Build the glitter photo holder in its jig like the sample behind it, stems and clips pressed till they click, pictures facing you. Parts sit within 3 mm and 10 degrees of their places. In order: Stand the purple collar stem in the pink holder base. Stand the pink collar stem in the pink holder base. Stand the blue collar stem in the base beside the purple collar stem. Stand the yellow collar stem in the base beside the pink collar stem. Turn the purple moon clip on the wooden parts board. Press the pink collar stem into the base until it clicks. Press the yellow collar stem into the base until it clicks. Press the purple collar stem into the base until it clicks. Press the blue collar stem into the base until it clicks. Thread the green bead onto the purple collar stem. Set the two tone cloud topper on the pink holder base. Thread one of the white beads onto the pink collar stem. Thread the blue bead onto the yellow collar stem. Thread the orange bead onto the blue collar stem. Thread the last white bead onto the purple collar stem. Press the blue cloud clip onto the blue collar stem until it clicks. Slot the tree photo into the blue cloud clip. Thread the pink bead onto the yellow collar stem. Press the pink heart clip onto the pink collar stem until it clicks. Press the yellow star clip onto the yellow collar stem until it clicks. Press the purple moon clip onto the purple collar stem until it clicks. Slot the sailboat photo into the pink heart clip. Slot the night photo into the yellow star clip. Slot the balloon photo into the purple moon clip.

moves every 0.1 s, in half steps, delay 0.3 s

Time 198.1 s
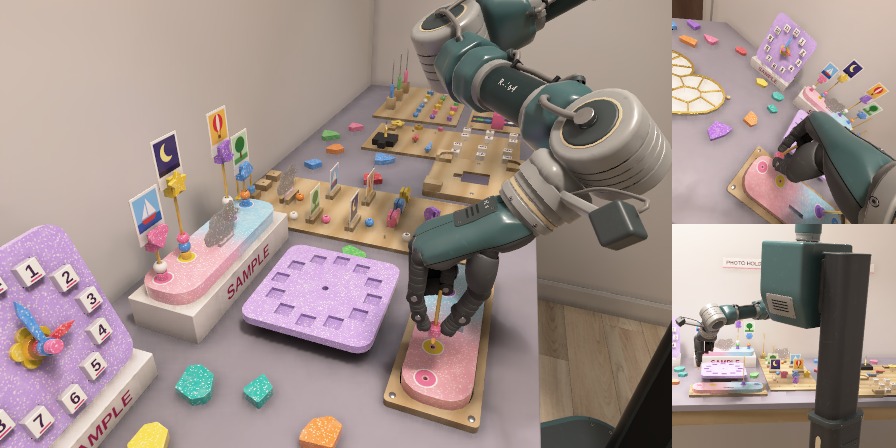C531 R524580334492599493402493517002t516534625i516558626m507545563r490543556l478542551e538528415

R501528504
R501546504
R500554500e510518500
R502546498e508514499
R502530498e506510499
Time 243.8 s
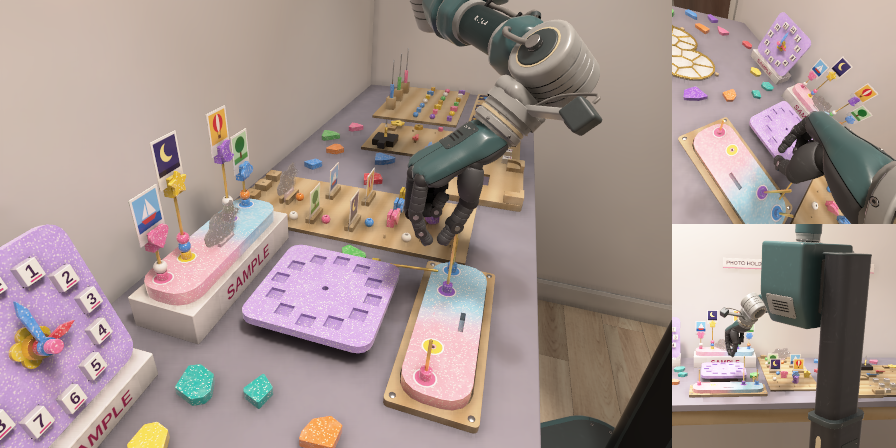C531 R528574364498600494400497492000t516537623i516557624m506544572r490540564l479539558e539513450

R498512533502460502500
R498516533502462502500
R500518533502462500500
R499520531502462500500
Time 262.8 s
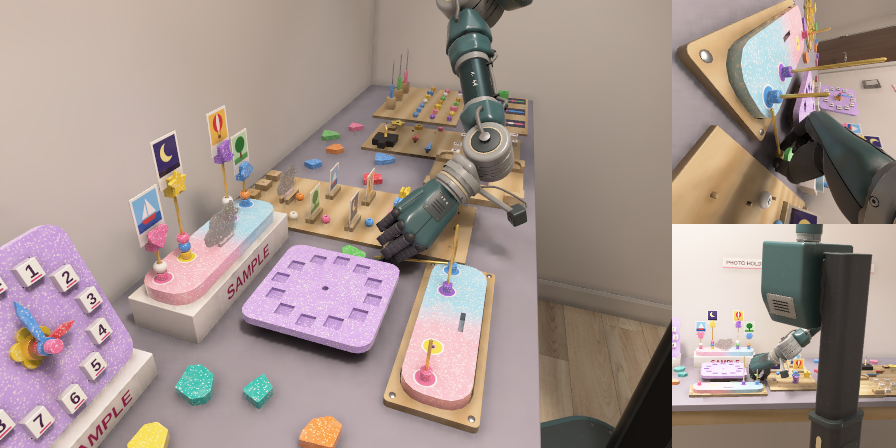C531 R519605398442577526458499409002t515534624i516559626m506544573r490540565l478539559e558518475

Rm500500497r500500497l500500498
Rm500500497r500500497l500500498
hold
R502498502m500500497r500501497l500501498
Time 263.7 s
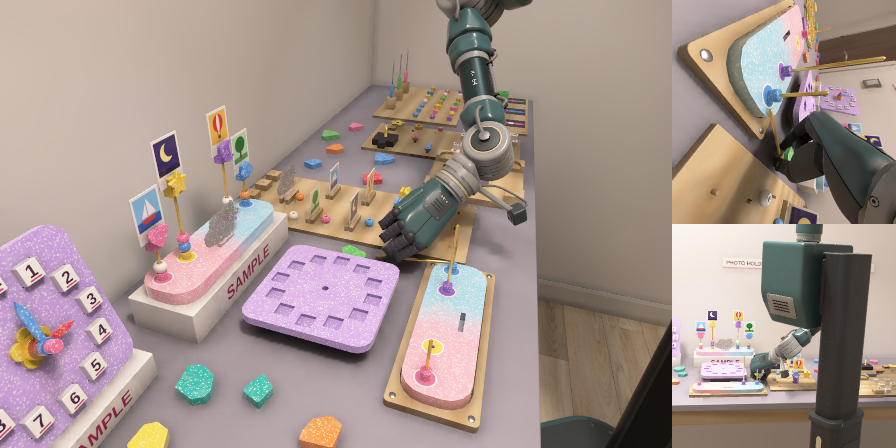C531 R519605398442577526458500409002t515535624i516559625m507544566r490541558l478541553e558518475

R501434494497506496500l500499502e500464514
R502446487494516491500m500500503r500499502l500499502e489476498
R502460479493526485500e479488487
R503470473491530481500e476498478
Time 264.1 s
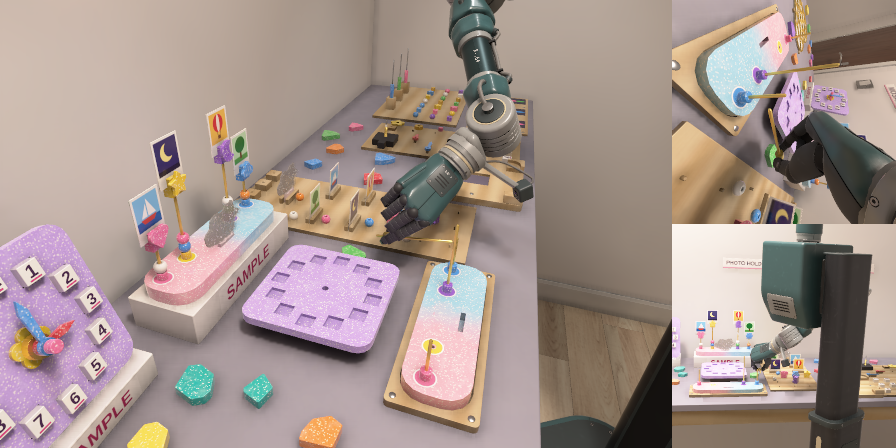C531 R519593398443578526458500409002t515534624i516559626m507544564r490542557l479541552e559512479

R503474469489532482500e475502474
R505476469487534482500e475504472
R505480469485534484500
R505482469485534484500
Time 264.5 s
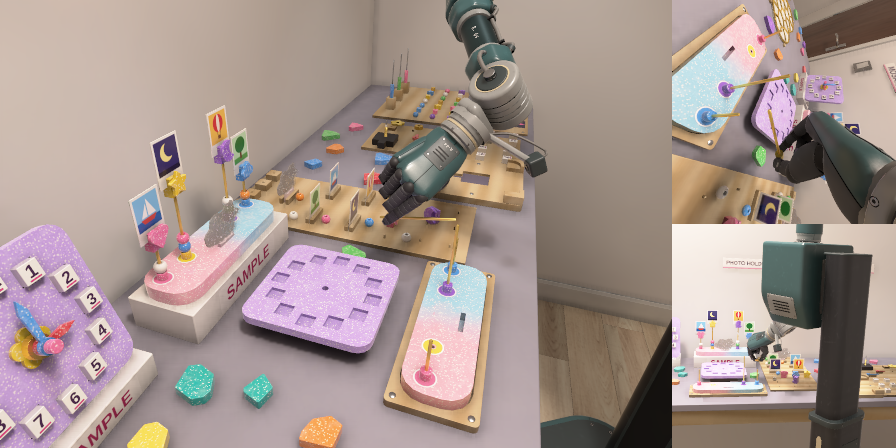C531 R519585396453583530446500416003t515534624i516559626m507544567r490541559l479540554e555509477

R505484469485532484500
R505484469483532487500
R505486471482532489500
R505488471480534489500
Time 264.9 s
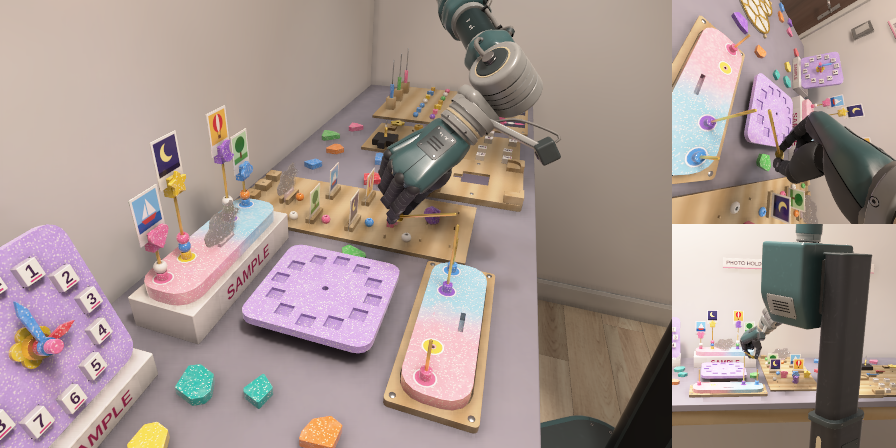C531 R521581388474592530426500433003t515534624i516559626m507544567r490541559l479540554e550511471

R505490471480534489500
R507490470480532491500e490510479
R505490471481532493500
R505492471479532494500
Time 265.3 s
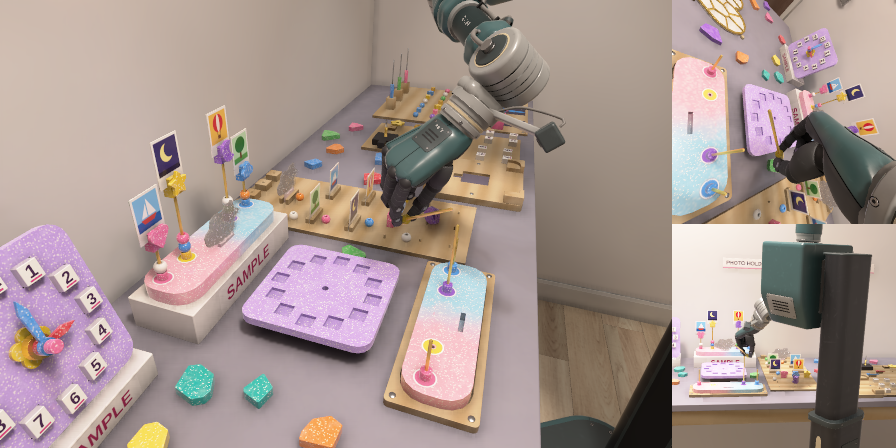C531 R522578382489597522412500453003t515534624i516559626m507544567r490541559l479540554e548513466

R507494470479534494500
R509494472479534496500
R509494470477532498500
R509496470478532500500
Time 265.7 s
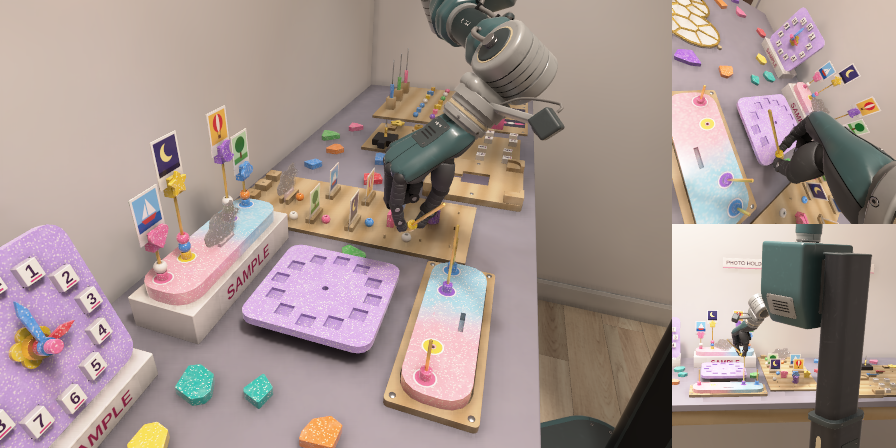C531 R523576376499600508403501475003t515534624i516559626m507544567r490541559l479540554e546516461

R509498472478534500500
R509498472478534502500e500524478
R509500470478532504500
R509502470479532506500
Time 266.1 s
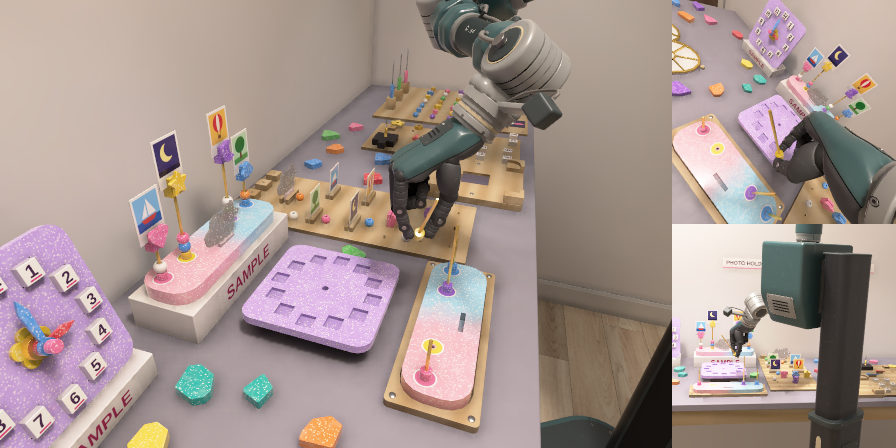C531 R524575370502600494400501496003t515534624i516559626m507544567r490541559l479540554e546522457

R511504472479534506500
R511504472479534506500
R511506470479532508500
R511508470481532509500
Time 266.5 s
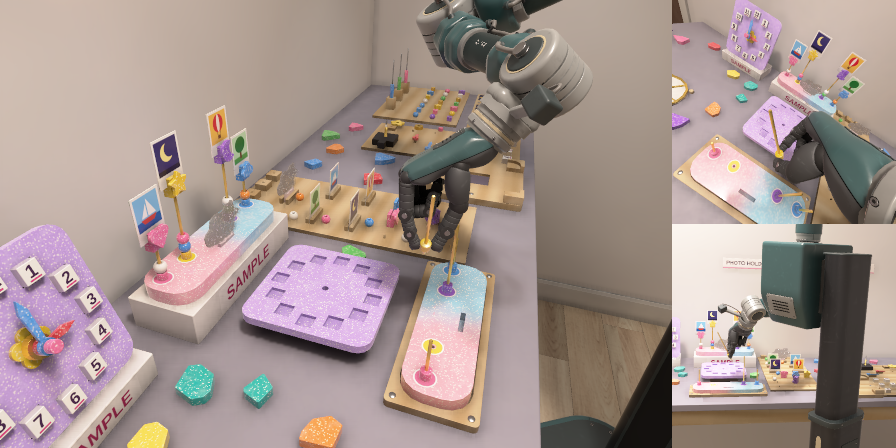C531 R526575363496597476403501523003t515534624i516559626m507544567r490541559l479540554e546528452

R513512469482534511500e513538457
R513516469482534513500e514538455
R513522469482532513500t502505499r500500501e521540456
R511528472482532515500e525544455
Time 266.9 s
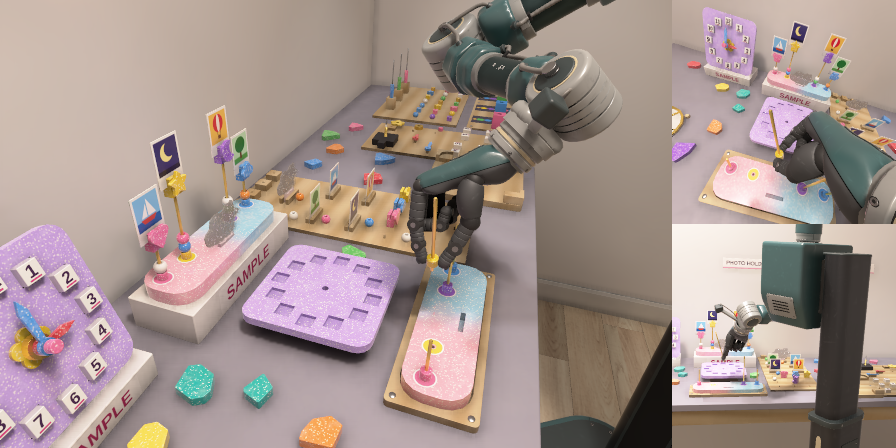C531 R527576356484592464411502545003t515534624i516559626m507544567r490541559l479540554e549537444

R510534476484532515500e534546460
R509540482486528515500e545550468
R508544490490520510500e552548483
R506550497e548542496
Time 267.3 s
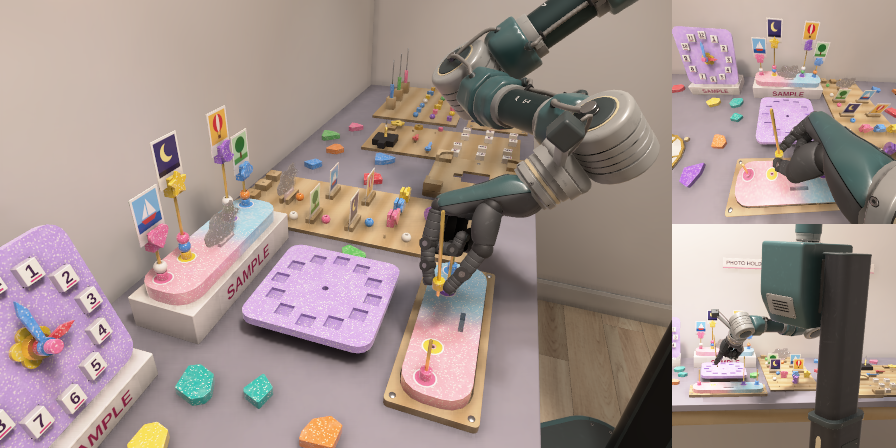C531 R529580350466584458424502565002t516534624i516559626m507544567r490541560l479540554e553546435

R502544500t500505498e539530503
R502532500e529520503
R502516498e518510501
R502506498
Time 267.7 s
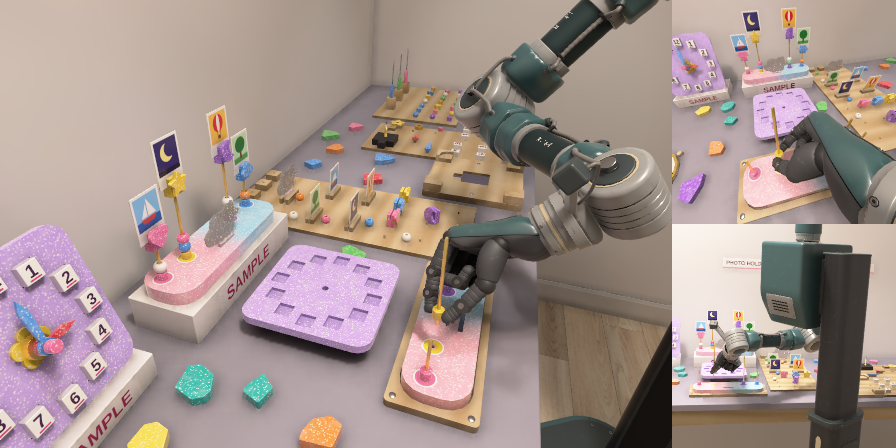C531 R529589348454578458435502576002t516534624i516559626m507544567r490541560l479540554e563556430

hold
hold
hold
hold
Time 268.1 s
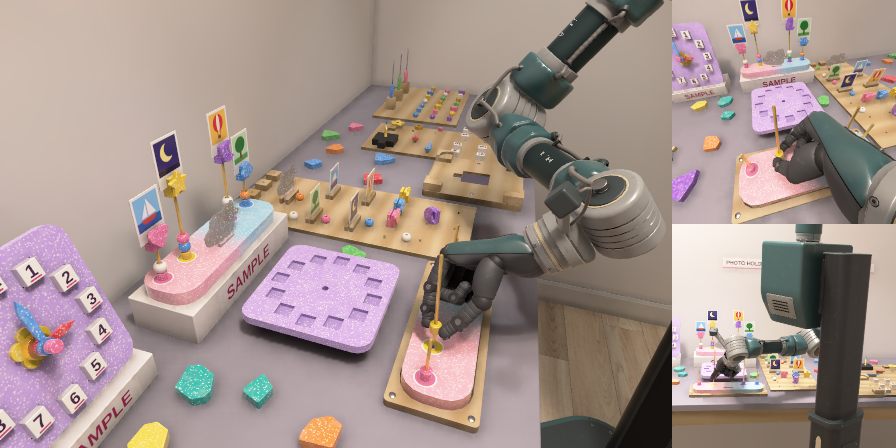C531 R529594347454578458435502576002t516534624i516559626m507544567r490541560l479540554e567558431

hold
Rt499505499
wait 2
R504500497503502504500
R503500495507502507500e510510488
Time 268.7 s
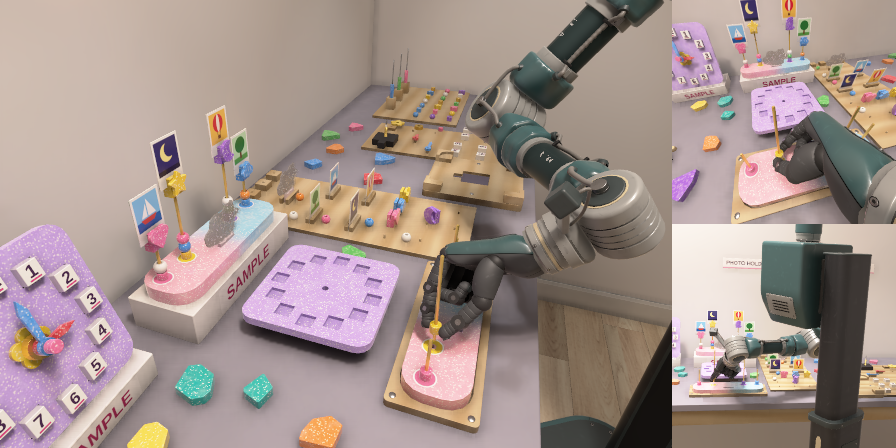C531 R529594348454578458435502576002t515534624i516559626m507544567r490541560l479540554e567558431

R503500493508502509500
R503500493507502507500e516512487
R501506496505500505500e519512493
R502510500e520512499
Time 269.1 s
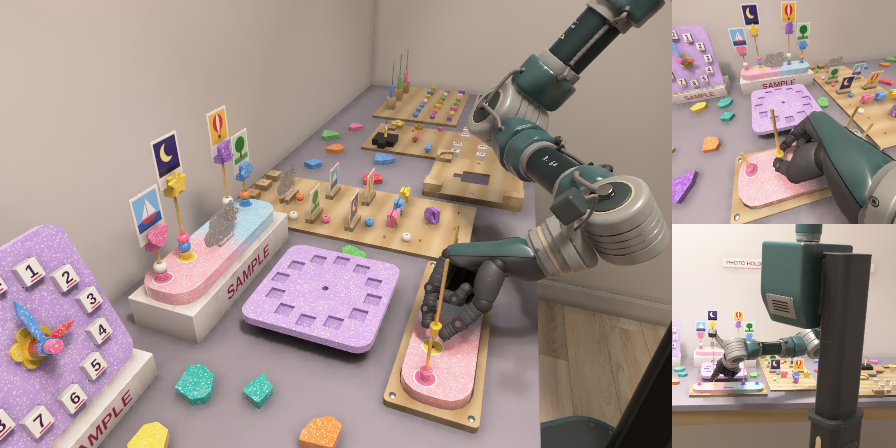C531 R529594347452578460435499576002t515534624i516559626m507544567r490541560l479540554e568559429

R502508500e518510501
R502506500e518510501
R504506497e518510499
R504506497e518510499
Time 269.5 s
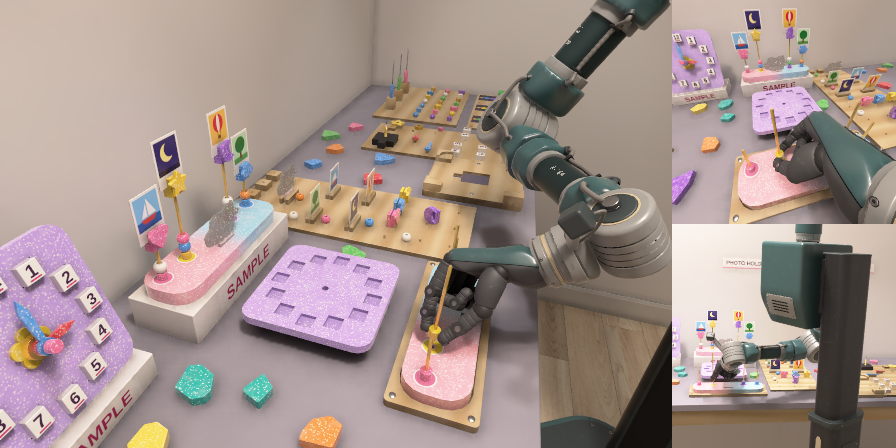C531 R529595347449578463436494576002t515534624i516559626m507544567r490541560l479540554e571562428

R502504498e516508499
R502504500e516508501
R502504500t500506498i501494498
Rt500507498i501493498r499501499
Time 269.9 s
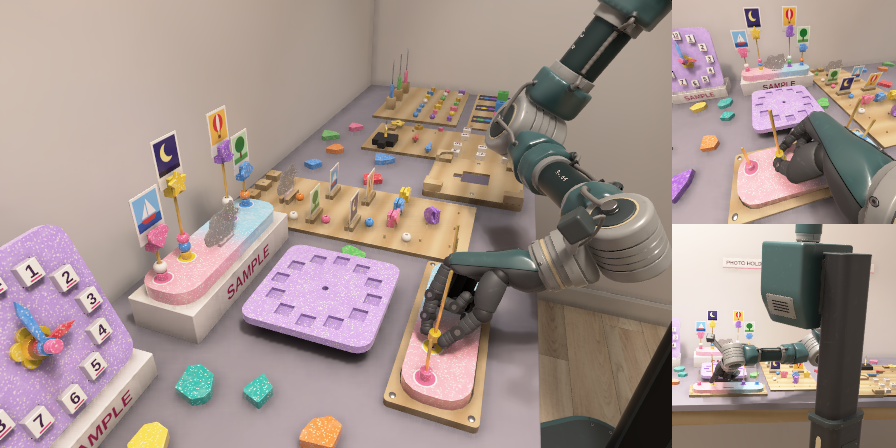C531 R529597347449578463436494576002t515534624i516559626m507544567r490541560l479540554e575564428

Rt500508498i501492498m500500498r499501498l500501499
Rt500509497i501491497r500501498l500501498
Rt501510497i502490497m500500497r500501497
Rl500501498
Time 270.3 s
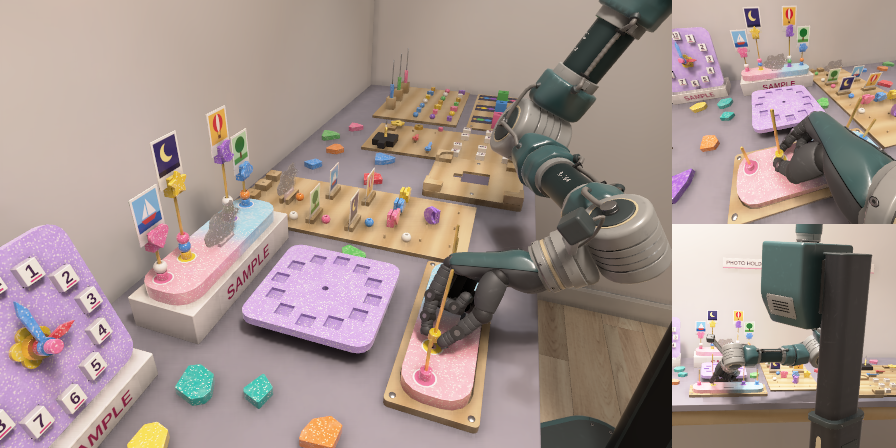C531 R529597347449577463436494576002t515534624i516559626m507544567r490542560l479540554e577565427

Rm500501498
hold
hold
hold
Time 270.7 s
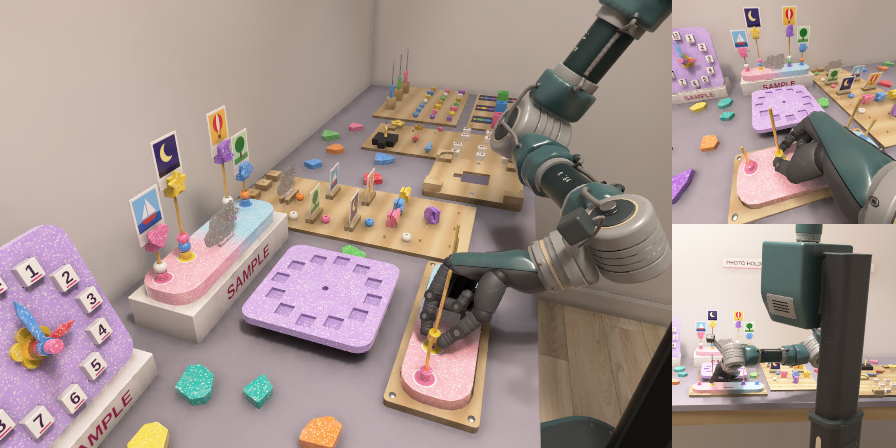C531 R529597347449577463436494576002t515535624i516558626m507544564r490543557l478541552e577565427

R502494500
R502486500e510504498
R502480500t501508497i501491497r500500499e516506497
R504484499t500505498i500494498e516506497
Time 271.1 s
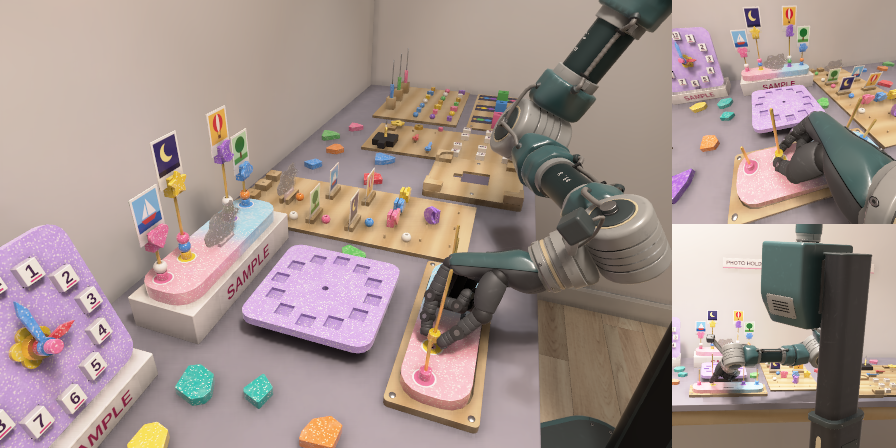C531 R529597347449577463436494576002t515535624i516558626m507545563r490543557l478542551e577565427

R502490498t500504499i500495499m500499502r500499501l501499501
R502496498i500496499m500499503r500499503l501499502
Rl501499503
Rm499500502r500500502
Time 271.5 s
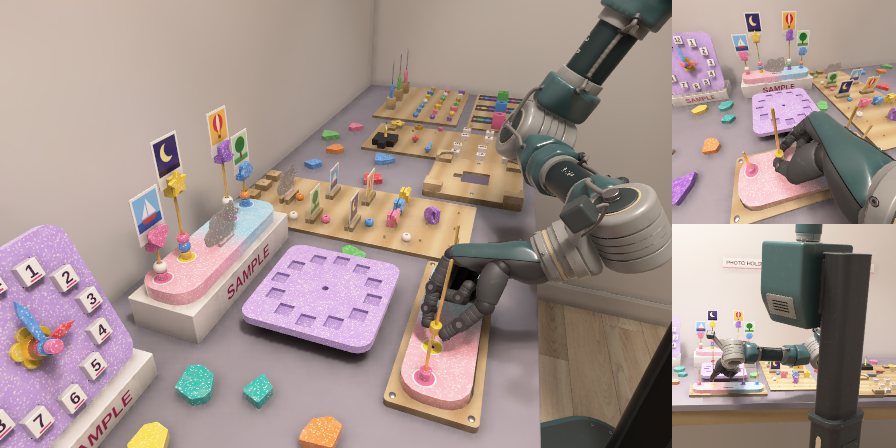C531 R529593347449578463436494576003t515534624i516558626m507545563r490543556l478542551e580566427

hold
hold
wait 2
R502504500499502504500
R502506500497502507500
